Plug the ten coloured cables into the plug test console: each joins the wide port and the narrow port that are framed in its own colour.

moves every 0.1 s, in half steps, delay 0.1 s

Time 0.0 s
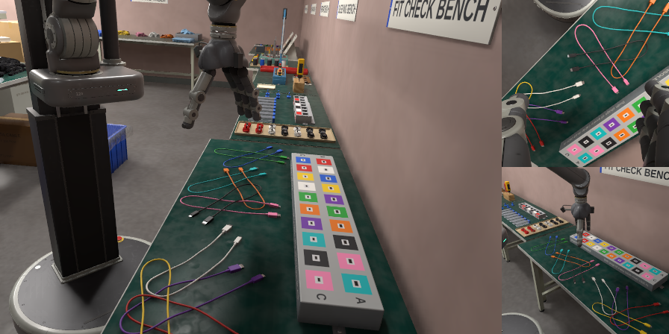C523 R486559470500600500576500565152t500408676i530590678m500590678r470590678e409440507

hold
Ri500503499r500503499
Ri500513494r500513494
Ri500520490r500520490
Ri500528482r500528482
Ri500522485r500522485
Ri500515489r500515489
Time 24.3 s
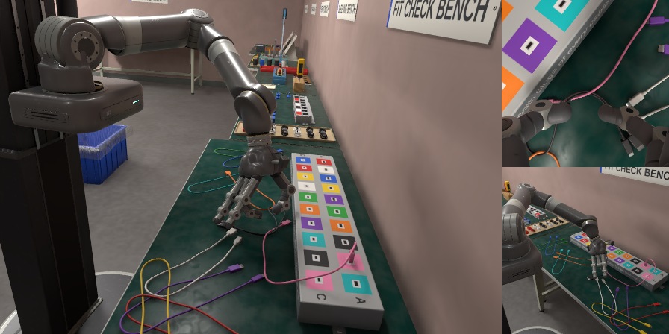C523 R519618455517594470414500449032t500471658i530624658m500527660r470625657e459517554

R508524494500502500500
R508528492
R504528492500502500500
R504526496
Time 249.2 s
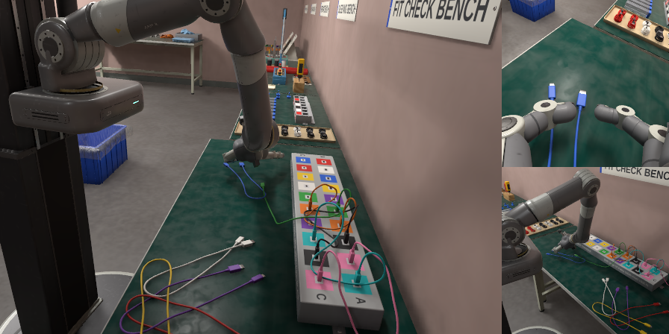C523 R502619552485556582594482529022t500477658i530624658m500522660r470625657e484491458

hold
hold
R500500500500500500500
R500500500
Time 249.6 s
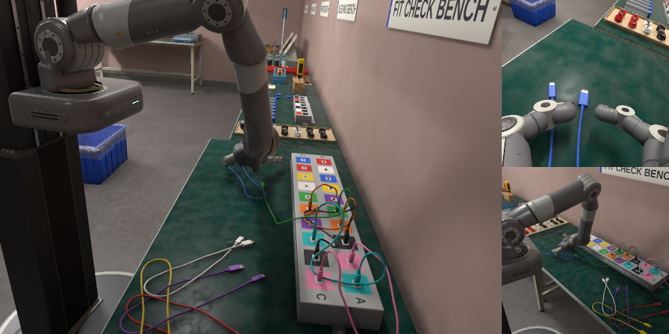C523 R502621553484554583594483529022t500477658i530624658m500522660r470625657e486496458

R498502506498500500500
R495508520494498500500
R495512528488496499500
R495514526482494497500
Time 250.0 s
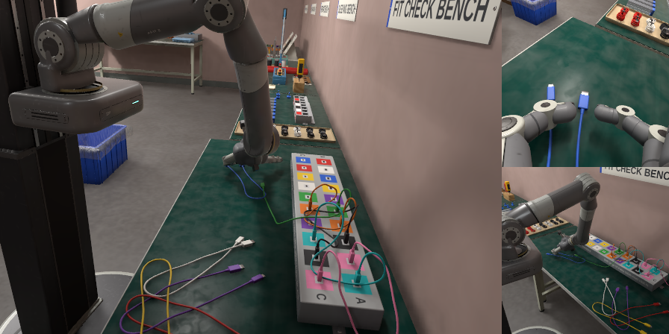C523 R501623556483558580594485531022t500477658i530624658m500522660r470625657e486496463

R497514520482494497500
R497516514488496499500
R498518508492498498500
R500516502
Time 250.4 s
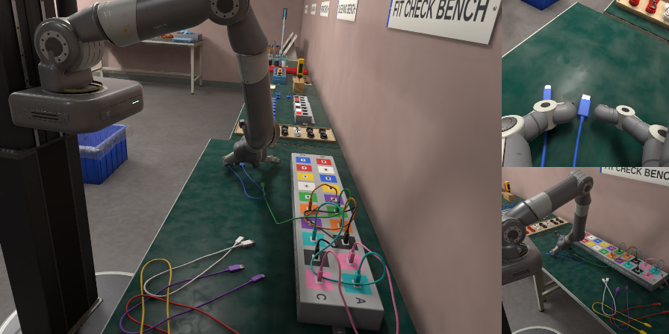C523 R501627560481566573592487536022t500477658i530624658m500522660r470625657e487493473

R500510500
hold
hold
Rt500499500
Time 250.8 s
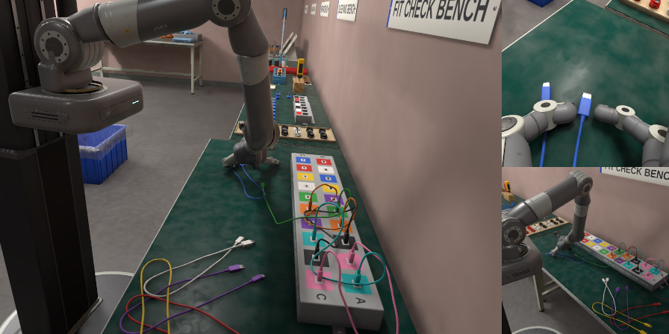C523 R501628560481566572593487536022t500477658i530624658m500522660r470625657e487494473

Rt500505500m500495500
hold
Rm500495500
Rt500500499m500495500
Rm500495500
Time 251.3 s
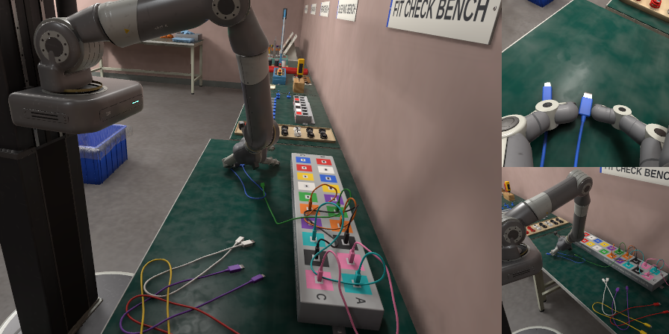C523 R501628559481566572593487536014t500479659i530624658m500517660r470625657e487494473

Rm500495500
Rt500499500m500495500
Rm500495500
Rt500502500m500499499
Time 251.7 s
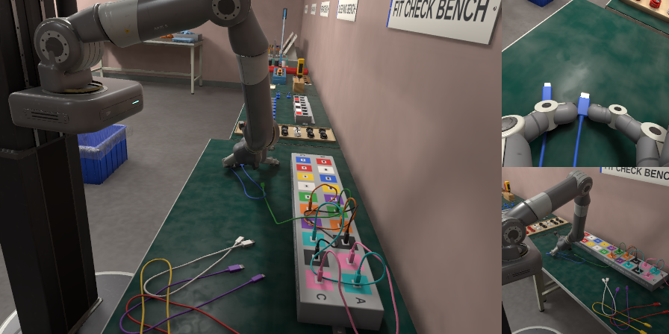C523 R501628560481566572593487536011t500478658i530624658m500512660r470625657e487494473

Rt500505499i500499501m500496498r500497502
Rt500507498i500495504m500493496r500493506
Ri500491507m500492495r500493506
Rt500507497i500491507r500492506
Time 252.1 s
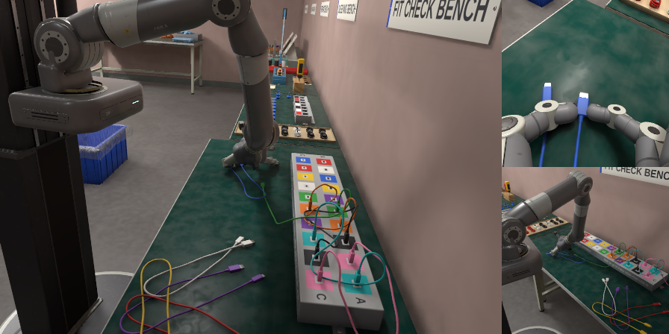C523 R501628560481566572593487536010t500479658i530623659m500512661r470622659e487494473

Ri500492506m500491495r500492506
Ri500492505r500492506
Ri500492505r500492506
Ri500492505
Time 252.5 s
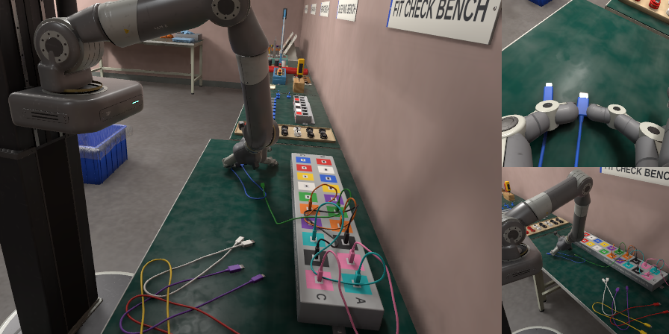C523 R501628560482566572592486536009t500479658i530612667m500512661r470618662e487494473

R500492500t500510495i500492505m500486492r500492506
R504466498t500515492i500493504m500478486
R514438491500498494500t500518490i500495503m500474482r500492505
R531422478495494480500i500496502r500492505
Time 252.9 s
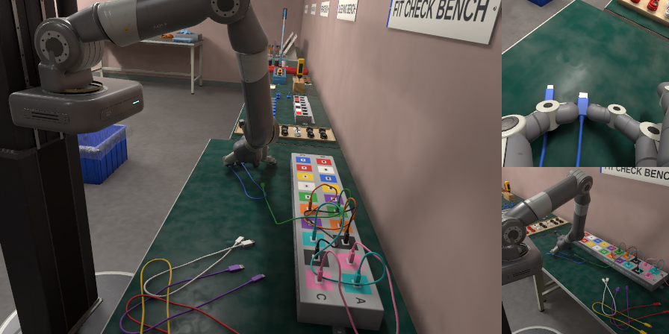C523 R501625559482566573592486536009t500479658i530602673m500512661r470611668e486491472

R548424465490490464500t500518489i500496502m500473481r500492505e458414496
R560438459485488453500r500492505e455424490
R568454454481484449500i500497501r500493503e459440486
R573464450479482449500e465454488
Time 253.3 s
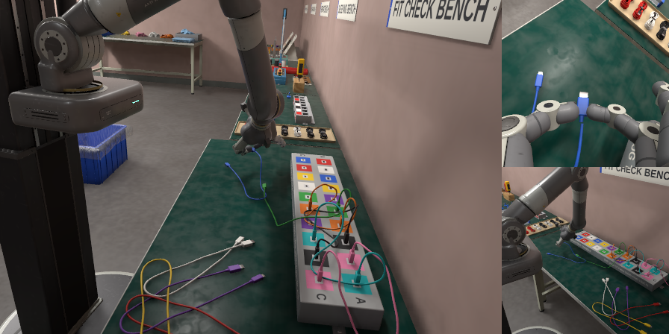C523 R512609552496574567584466543008t500480659i530598675m500511661r470602673e477473470

R575470450477482449500i500497501r500497501e472462491
R576476452473482449500r500497501
R576480452469482452500
R577484450468482454500
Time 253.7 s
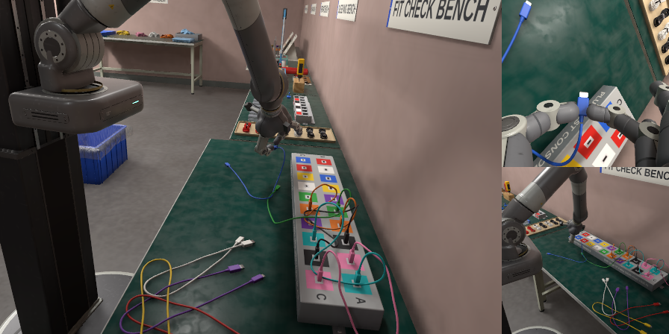C523 R529602541518582554559447562008t500480659i530595676m500511661r470597675e471465468

R577488448464480454500
R577492450460480456500
R576496452458482458500
R574502454456482460500
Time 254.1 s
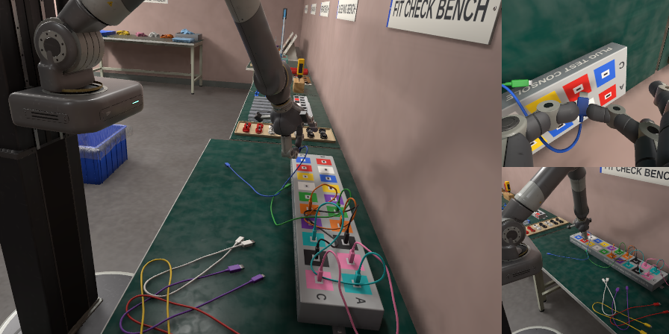C523 R547599529540584535529452583008t500480659i530595676m500511661r470595676e469462471

R570510456454482464500e513512561
R562520461452482468500e520522569
R548532469461488476500
R529544480477494485500
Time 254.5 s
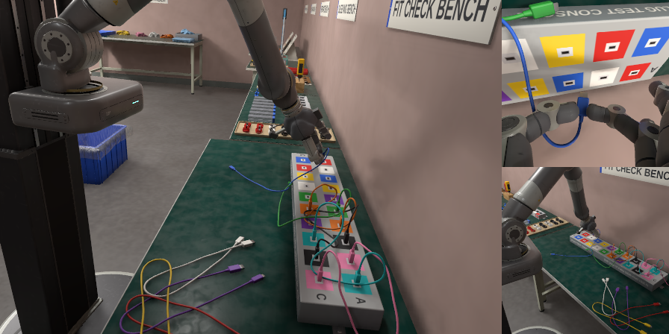C523 R563601519559579515505478598008t500480659i530595676m500511661r470595676e472465482

R513542489490498493500
R504524496496500498500
hold
hold
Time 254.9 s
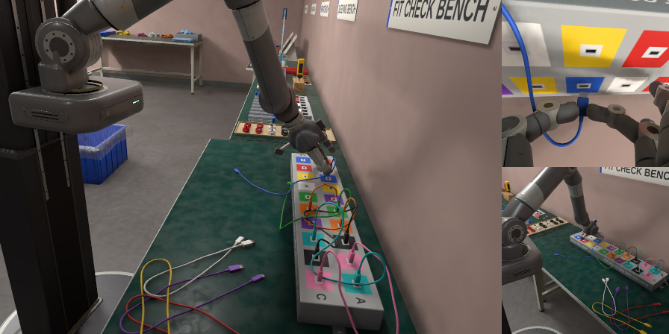C523 R567608516564576508501489599008t500480659i530595676m500511661r470595676e476471487

hold
hold
hold
hold
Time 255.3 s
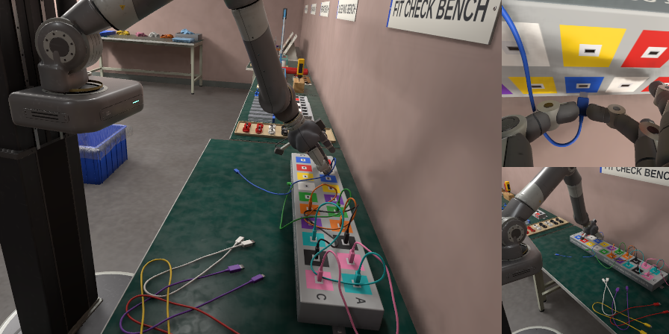C523 R567608516564576508501489599008t500480659i530595676m500511661r470595676e476471487

hold
R500504500500504496500
R500508500502508494500
R498508500504508494500
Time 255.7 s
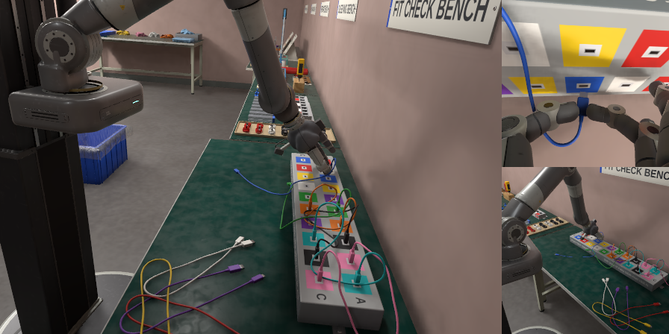C523 R567609516565576507502489599008t500480659i530595676m500511661r470595676e477472487

R498508498504508494500
R500508498
R500506500500500498500
R500506500
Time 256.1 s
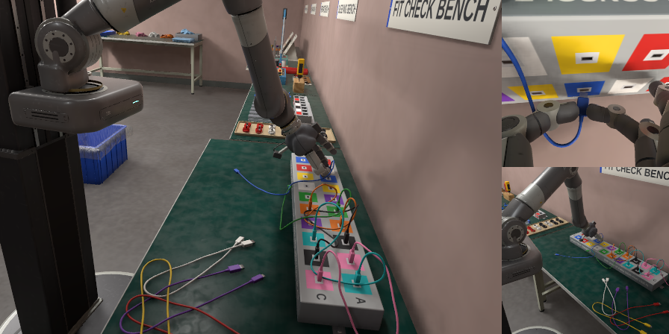C523 R567611516568573505507487599008t500480659i530595676m500511661r470595676e478474486

R498506500
R500506500
R500506500
hold
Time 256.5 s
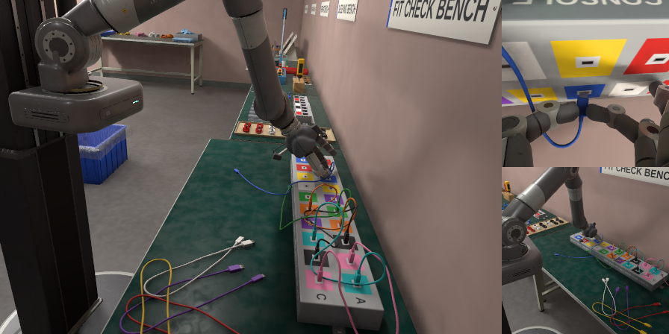C523 R567612516569573505507487599008t500480659i530595676m500511660r470595676e479475486

hold
R500504500t500517490m500476485
R500506500502500500500t500516491m500478486
R500506502502498500500t500514492m500480488
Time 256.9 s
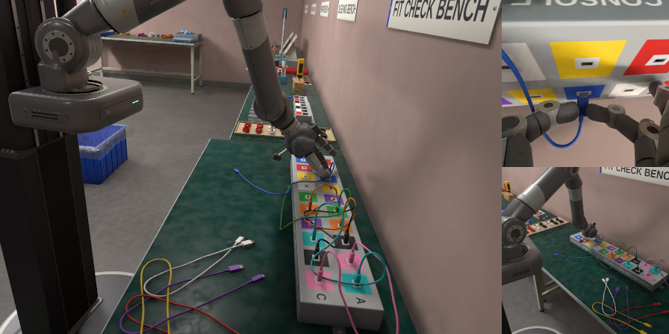C523 R567612516569572505507487599008t500480659i530595676m500511661r470595676e479476486

R500506502502498500500m500481489
R500506502502498500500t500513493m500482490
Rt500512493
R500504504m500483490
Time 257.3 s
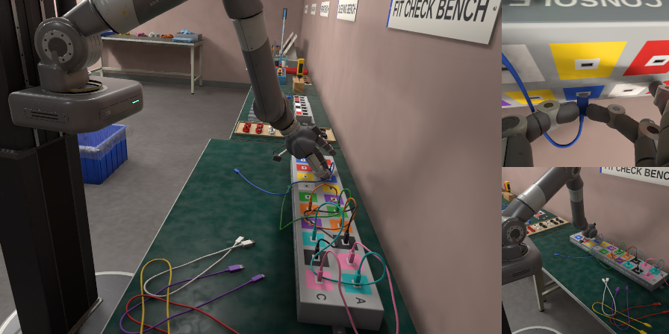C523 R567612516569572507505486599008t500480659i530595676m500511661r470595676e480476484

hold
Rt500512494
R500504502
Rt500514493i500502499m500480488r500501500
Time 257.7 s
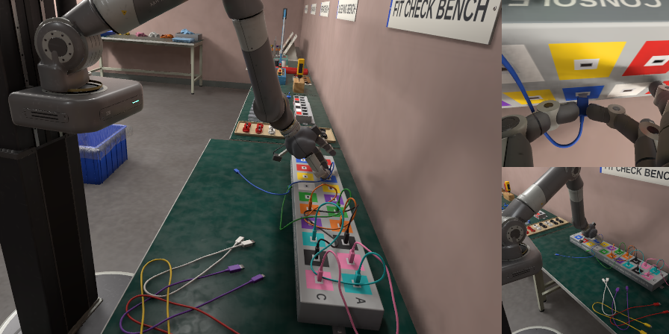C523 R567612516569572507505486599008t500480659i530595676m500511661r470595676e480476484

Rt500520488i500504498m500471479r500503499
Rt500524484i500502499m500466472r500502499
R500508502m500465472r500499500
R498514502502498500500t500525484i500498501
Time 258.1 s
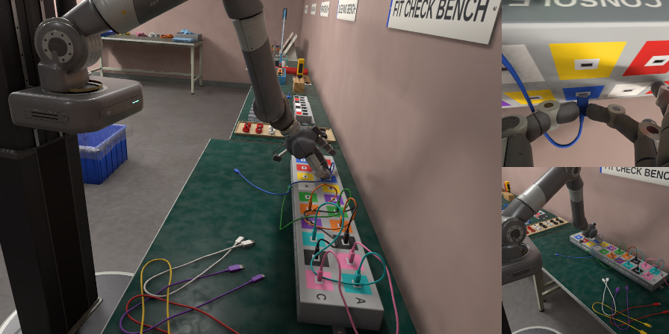C523 R567612516569572507505486599008t500480659i530597675m500511661r470597675e480476484

R498520502506494498500t500525483r500498501
R500526502510492497500
R500530506510490499500
R498532506510490501500e515540443
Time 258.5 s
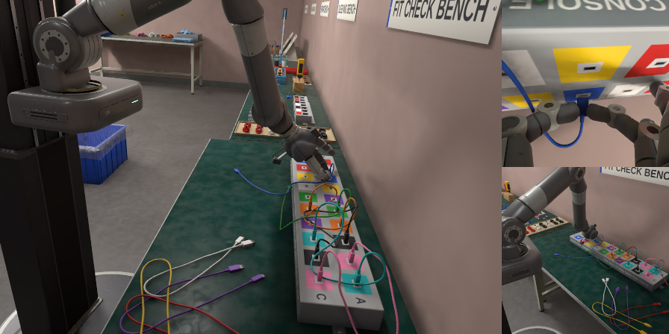C523 R567613516571569512501481598008t500480659i530595676m500512661r470595676e481479478

R500534508508492502500
R500528506t500523485m500463469
R500528506
R500526506
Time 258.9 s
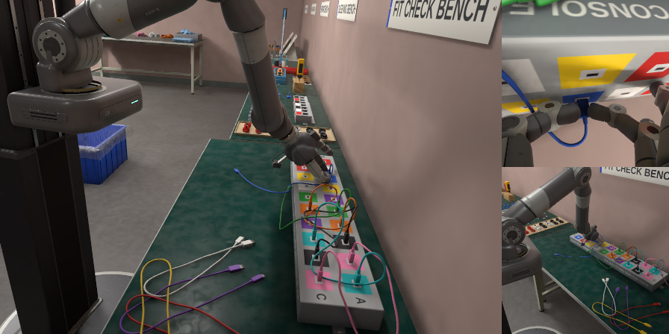C523 R567614516571568518496478597008t500482657i530595676m500513663r470595676e482482470

R500516506
R500506506502500504500
R500504504
hold
